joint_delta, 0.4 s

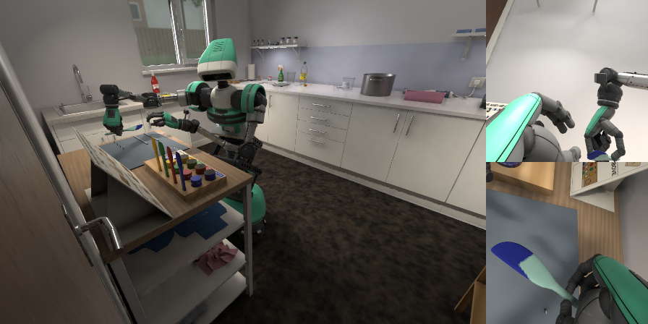R joints 98 52 -63 77 80 -100 -18, 578 -342 969, -29 -33 -90, 72 54 -43, 1, tips 18 35 106, 19 56 107, 7 45 63, -10 42 56, -22 42 51. L joints 39 4 -57 114 -49 -35 99, 492 -195 1025, 56 -81 -19, -56 -20 -80, 26, tips 15 -26 124, 23 -67 125, 6 -68 125, -10 -40 66, -22 -39 59. Torso joints 167. Base. Camera 1233 761 1347, -78 -43 -46, -47 88 -3

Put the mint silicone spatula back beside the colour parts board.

R514491502510508458531499t500508497i501492496m500499501r500500500l501499501 L500500500500500500500501t500501500i500499500m500500500r500501500l500500500 B500500500
